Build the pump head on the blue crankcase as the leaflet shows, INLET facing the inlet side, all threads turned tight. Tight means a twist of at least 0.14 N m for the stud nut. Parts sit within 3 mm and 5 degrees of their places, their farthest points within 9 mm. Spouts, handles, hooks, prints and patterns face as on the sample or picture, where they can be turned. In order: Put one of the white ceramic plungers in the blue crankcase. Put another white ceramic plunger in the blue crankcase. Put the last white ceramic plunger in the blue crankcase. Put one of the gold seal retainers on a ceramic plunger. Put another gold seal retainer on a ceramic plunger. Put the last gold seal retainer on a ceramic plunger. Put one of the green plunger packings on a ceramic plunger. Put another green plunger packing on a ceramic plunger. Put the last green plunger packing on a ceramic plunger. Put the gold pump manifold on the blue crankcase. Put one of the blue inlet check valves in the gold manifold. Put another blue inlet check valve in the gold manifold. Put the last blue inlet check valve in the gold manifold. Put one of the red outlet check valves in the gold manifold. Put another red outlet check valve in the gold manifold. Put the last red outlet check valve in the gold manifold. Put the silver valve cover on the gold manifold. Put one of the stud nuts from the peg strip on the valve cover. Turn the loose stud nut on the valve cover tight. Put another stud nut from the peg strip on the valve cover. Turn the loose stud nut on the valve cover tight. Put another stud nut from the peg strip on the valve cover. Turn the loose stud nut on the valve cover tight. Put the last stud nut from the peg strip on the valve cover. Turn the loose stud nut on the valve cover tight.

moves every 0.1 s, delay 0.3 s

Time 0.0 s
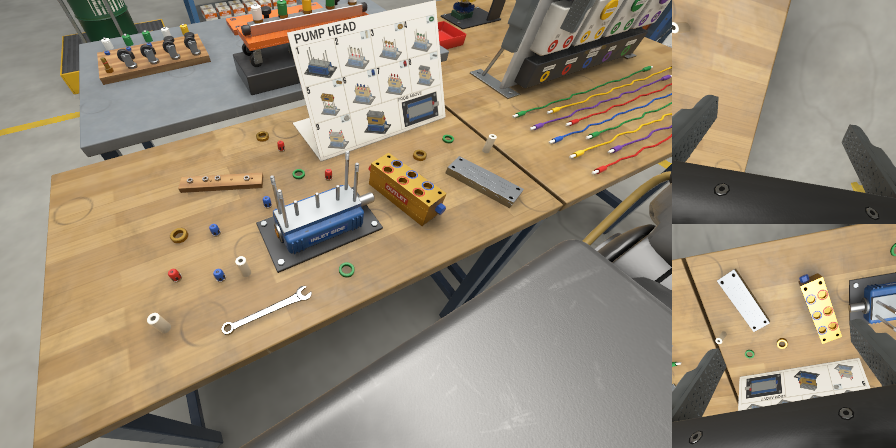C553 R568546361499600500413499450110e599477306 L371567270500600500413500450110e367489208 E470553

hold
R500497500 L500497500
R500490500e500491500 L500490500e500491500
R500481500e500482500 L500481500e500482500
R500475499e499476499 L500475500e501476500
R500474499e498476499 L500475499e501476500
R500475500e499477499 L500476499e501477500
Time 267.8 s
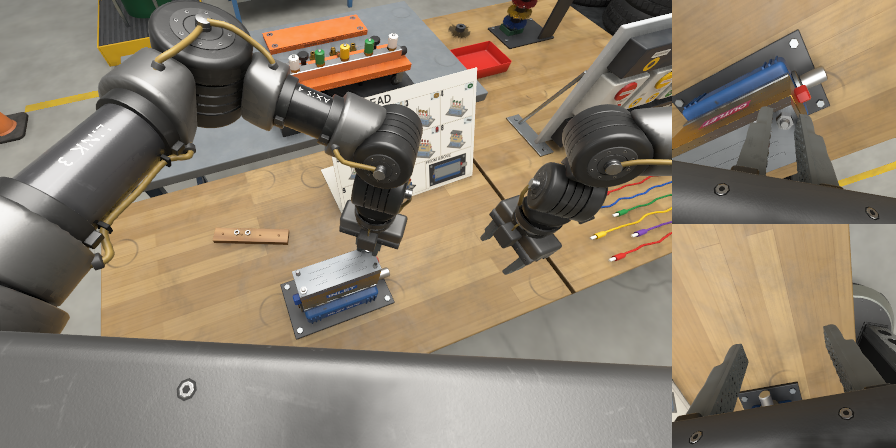C560 R580645313500600500535500406068e632547298 L515647316500600500598500478021e461554328 E503560

L500500500500436500500e500499500
L500500501500436500500e499500500
L500500500500436500500e503496499
L500500500500436500500e499501500
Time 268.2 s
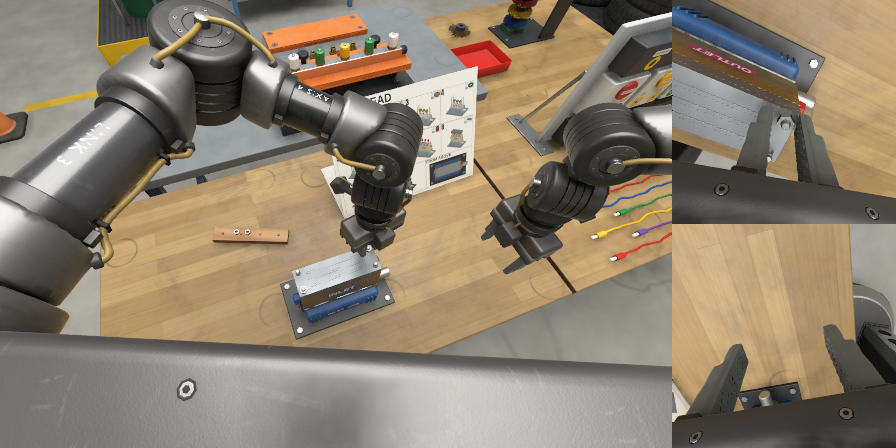C560 R581644313500600500535500406068e632546298 L515646316500600500579500562021e461553328 E503560

L500500500500437500500e500497500
L499501499500445500500e500500500
L500498500500456500479
L500500499500473500500
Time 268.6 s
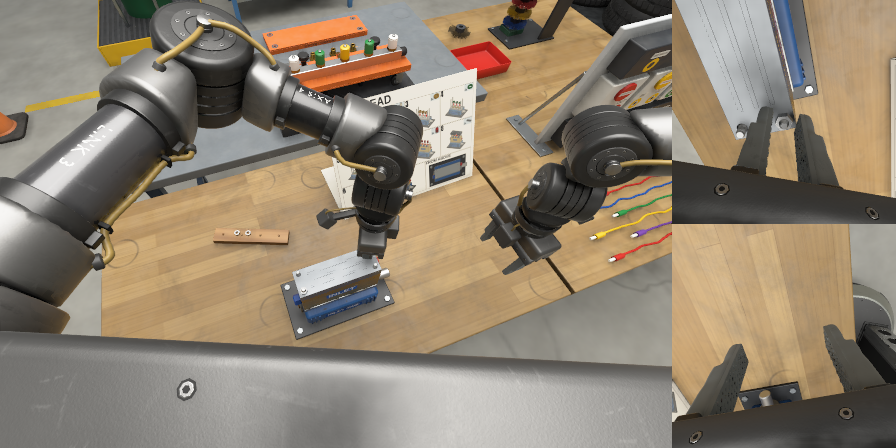C560 R581645313500600500535500406068e632547298 L515647316500600501501499600021e462553328 E503560

L499500500500489500500
hold
hold
hold
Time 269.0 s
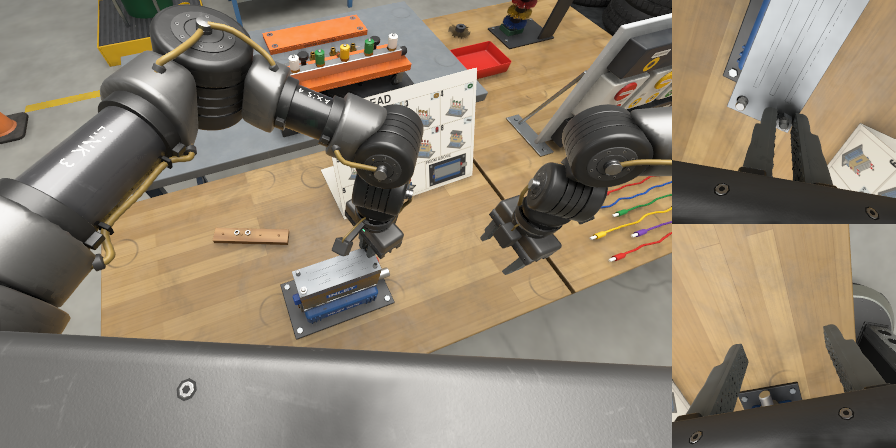C560 R581645313500600500535500406068e632547298 L515647316500600500441499581013e461554328 E503560

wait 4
L500501501
hold
hold
hold
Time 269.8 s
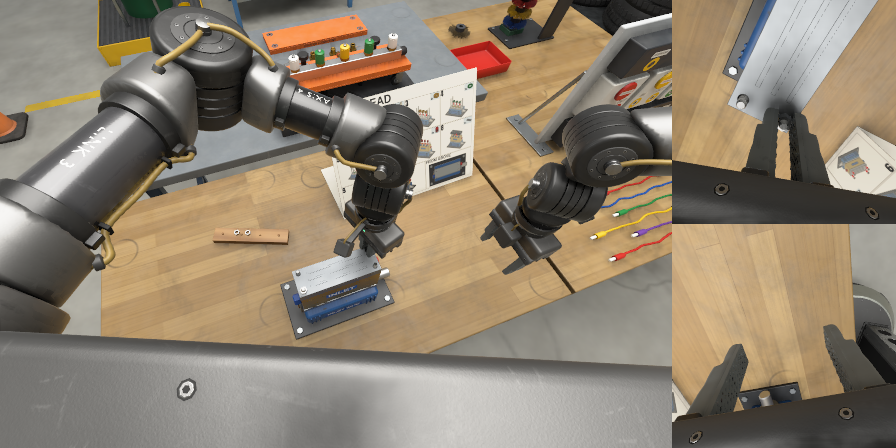C560 R580645313500600500535500406068e632547298 L515647316500600500440500580012e461554328 E503560

L500501501500523500500
L500501500500546500500e504488499
L500501500500558500500
L500501500500559500500
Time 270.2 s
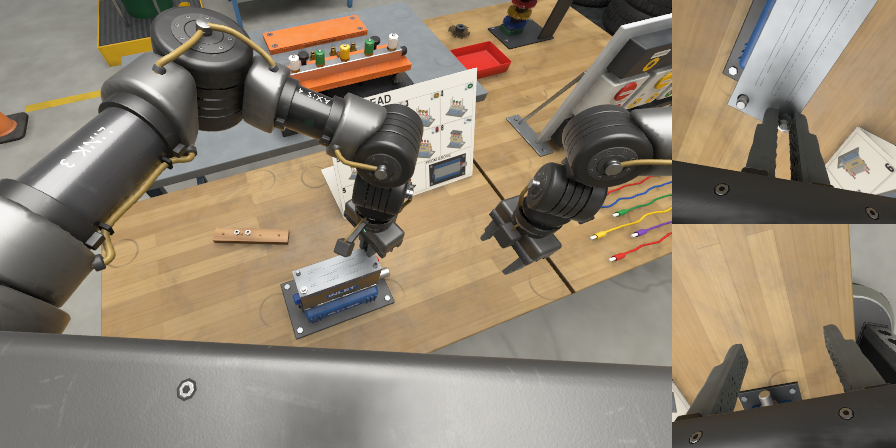C560 R581645313500600500535500406068e632547298 L515647316500600500440500580012e461554329 E503560

L500501500500560500500e507484499
L500501500500560500500
L500501500500560500500
L500501500500559500500
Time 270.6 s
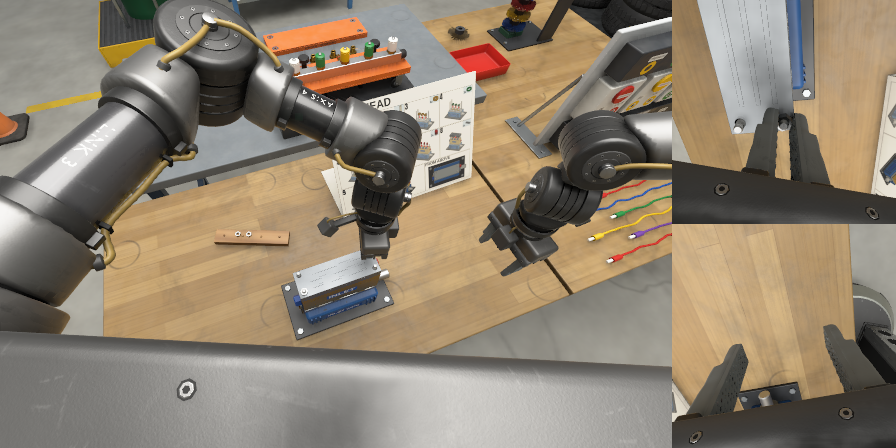C560 R581648313500600500535500406068e632548298 L515649316500600500507500600012e463552328 E503560

L499501499501559500500
L499501499501559500500e503494499
L499501499500559500500e498502501
L499501499500560501500
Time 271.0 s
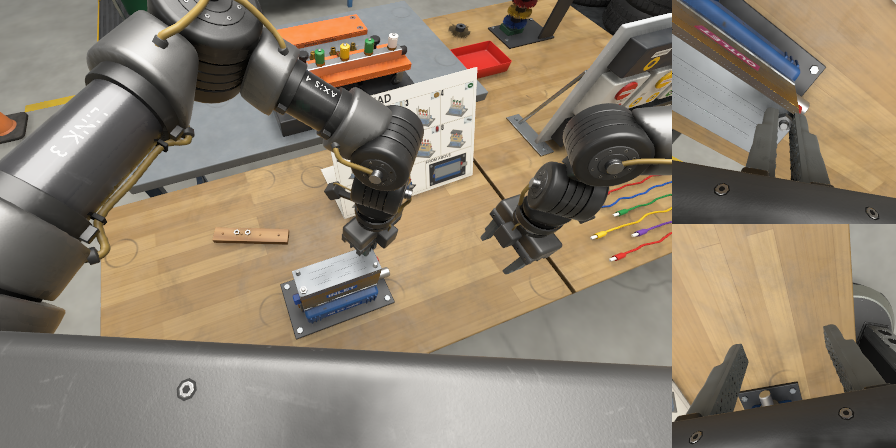C560 R580645313499600500535500406068e632546298 L515647317500600500579500561012e466543327 E503560

L499501499500559501500e499503501
L499501499500559501500
L499501499500559501500e499503501
L498501499500559501500
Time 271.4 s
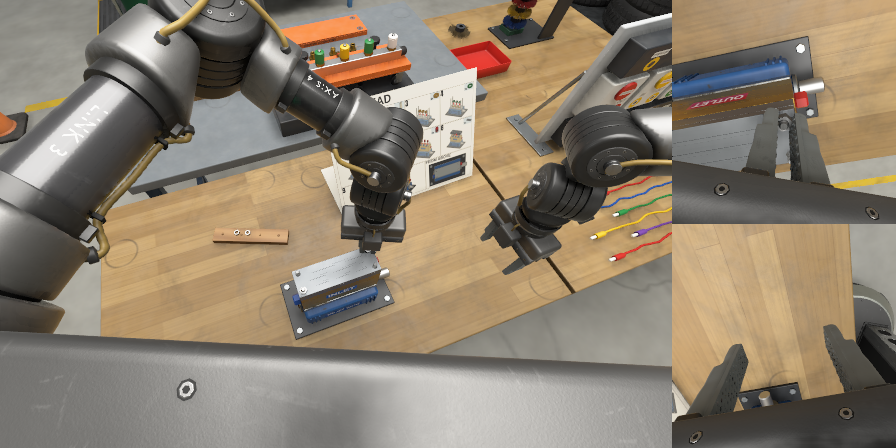C560 R580645313500600500535500406068e632547298 L515647316500600501598500482012e466541327 E503560

L498501499500560501500e497503502
L498501499500558501500
L498501500500551501500e500503500
L498501500500541500500e499504500
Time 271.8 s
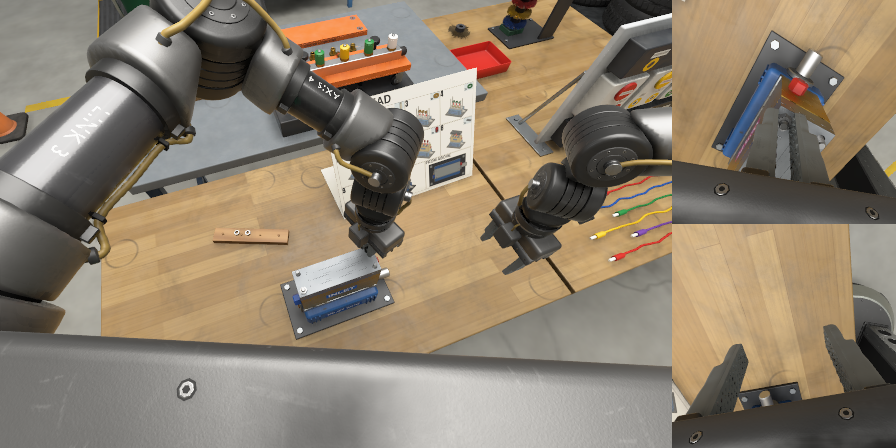C560 R580646313499600500535500406068e632547298 L515647316500600501553500415012e467542327 E503560

L498501500500536500500
L498501500500535500500
L498501500500535501500e499502501
L498501500501535501500
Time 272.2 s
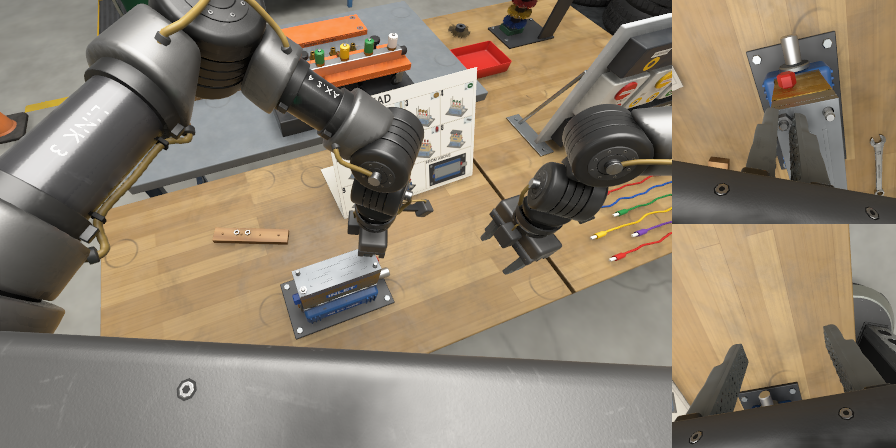C560 R580645313499600500535500406068e632547298 L515647316500600500484500401012e466542327 E503560

L498501500500536501500e501499500
L498501500500535500500e499504500
L499500500500487500500e498502501
hold
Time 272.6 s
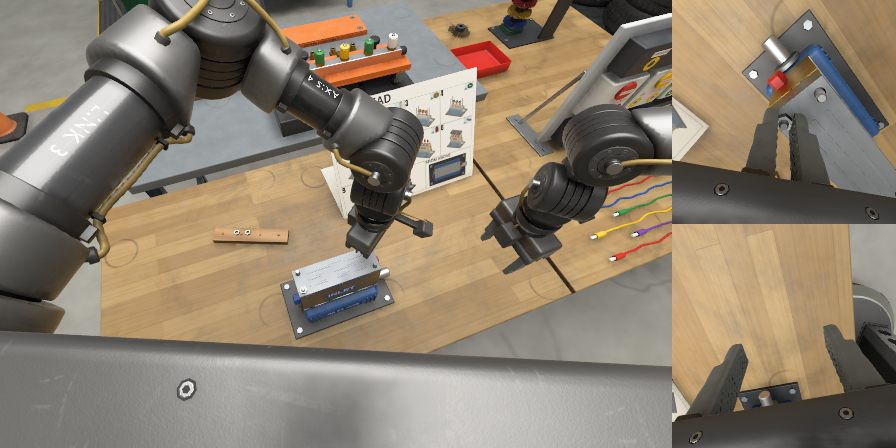C560 R580645313499600500535500406068e632547298 L515647316500600500440500420012e466542327 E503560

hold
hold
hold
L499500500500498500510
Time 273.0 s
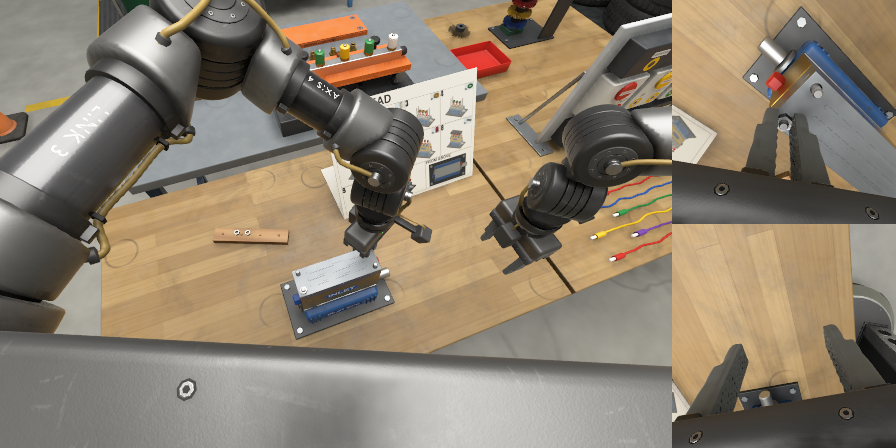C560 R580645313500600500535500406068e632547298 L515647316500600500437500422012e466542327 E503560

L499500500500499500509
L500500500500499500500
hold
L501496500
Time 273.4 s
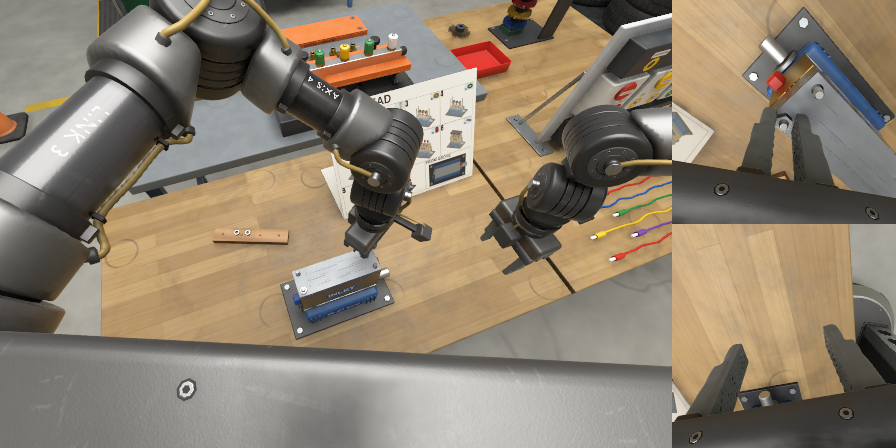C560 R580645313500600500535500406068e632547298 L515647316500600500438500421022e466542327 E503560

L500491500
L498486500
L496483500500499500500
L489485504500495500500
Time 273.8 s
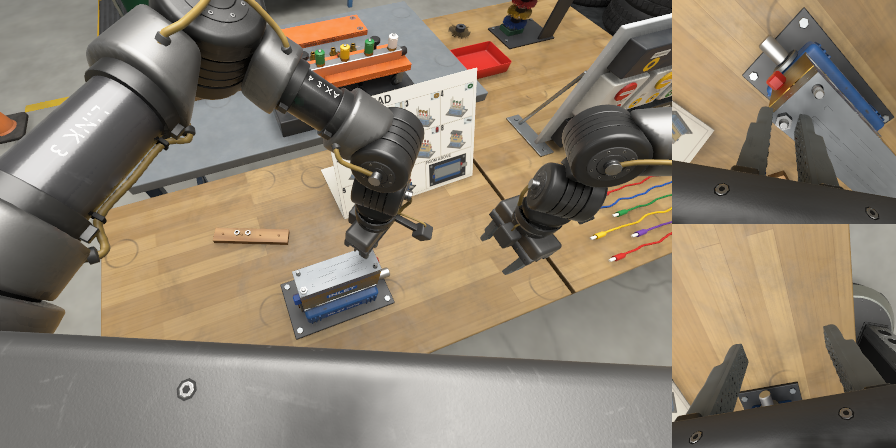C560 R580645313500600500535500406068e632547298 L515647316500600500439500421021e466542327 E503560

L479491508500490500500
L466498513500485500500
L455505517500481500500
L447511519500478500503
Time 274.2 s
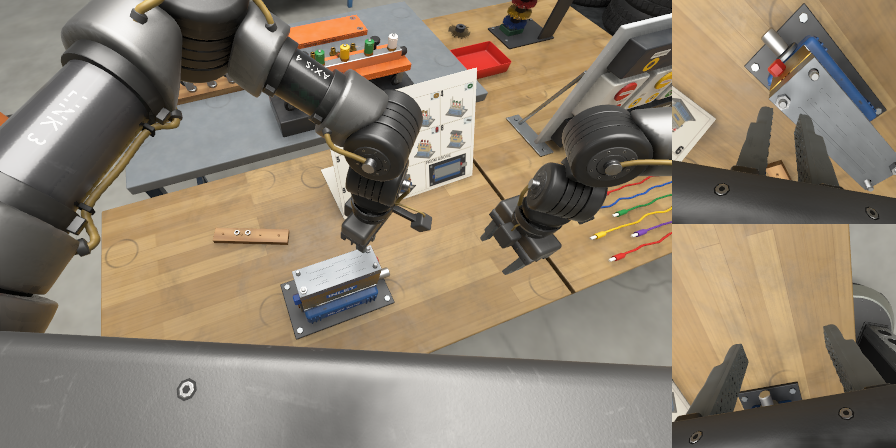C560 R580645313499600500535500406068e632547298 L512641317500600500442501418021e463537328 E503560

L443515520499476500500
L444518520500476500500
L445520521500476500500e448511501
L445522520500476500500
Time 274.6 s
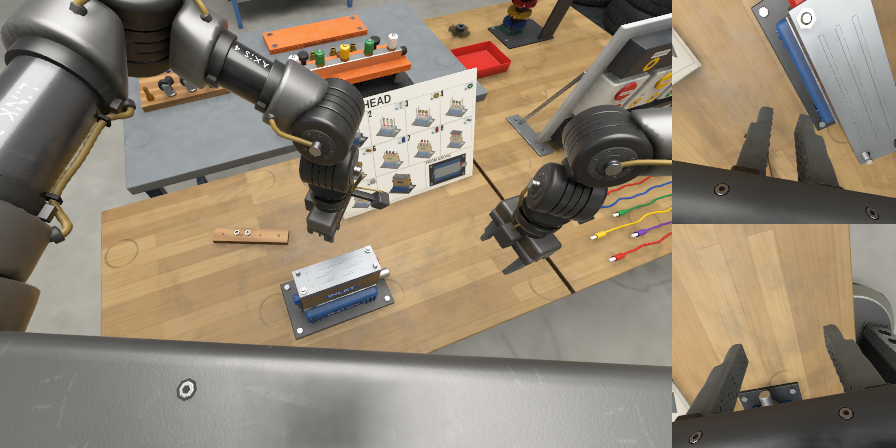C560 R581645313499600500535500406068e632547298 L494643324500600500467501406024e447539331 E503560

L445523521500476500500
L447525520500477500500
L446527520500477501500e453528489
L451528518500479501500e457528487
